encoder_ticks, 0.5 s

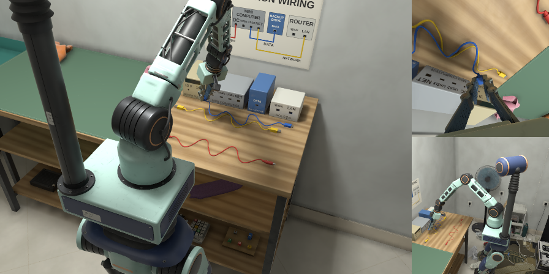R joints 13 48 17 96 14 21 -64, 635 74 89, 29 29 -91, -74 68 -2, 15. Torso joints 407. Base. Camera -594 -387 917, 74 27 -62, 36 -93 2
2198,2597,2243,3143,2209,2284,1322,15,407,0,0,2048

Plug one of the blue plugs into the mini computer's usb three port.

2139,2558,2144,3204,2286,2192,1494,0,407,0,0,2048
